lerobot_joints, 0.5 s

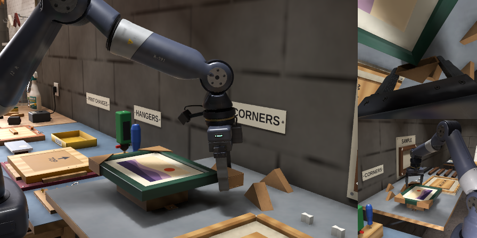R joints 36 48 64 0 62 10, 529 -338 1039, 9 -7 -99, 71 71 1, 94. Torso joints 592. Base. Camera -21 -954 1323, 56 81 -19, 82 -57 0
{"j1.pos": 35.7, "j2.pos": 47.9, "j3.pos": 63.9, "j4.pos": -0.4, "j5.pos": 61.5, "j6.pos": 9.5, "grip.pos": 86, "t1.pos": 592.2, "forward.pos": 0.0, "left.pos": 0.0, "turn_left.pos": 0.0}

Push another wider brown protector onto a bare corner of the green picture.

{"j1.pos": 35.5, "j2.pos": 46.6, "j3.pos": 66.2, "j4.pos": -0.4, "j5.pos": 60.5, "j6.pos": 9.7, "grip.pos": 83, "t1.pos": 592.2, "forward.pos": -0.1, "left.pos": -0.1, "turn_left.pos": 0.0}
